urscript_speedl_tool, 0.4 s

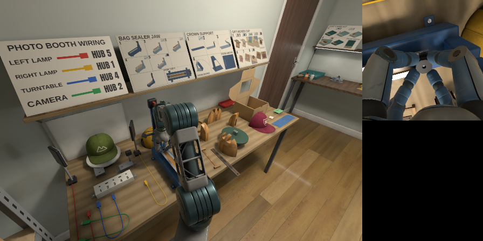R -111 645 689, -4 99 13, 39 -10 91, 26, tips 0 -21 156, 24 0 158, 0 24 158, -20 0 157. Base. Head -52 33. Camera 751, 0 55 84, 100 0 0

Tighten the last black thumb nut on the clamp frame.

speedl(in_tool([0.000, 0.000, 0.002, 0.03, 0.04, -0.42]), a=5)
rq_move(203)
set_thumb([0.000, -0.007, 0.000])
set_index([0.009, 0.000, -0.001])
set_middle([0.000, 0.007, 0.001])
set_ring([-0.014, 0.000, 0.001])
set_base([0.000, 0.000, 0.000])
set_head([0.00, 0.00])
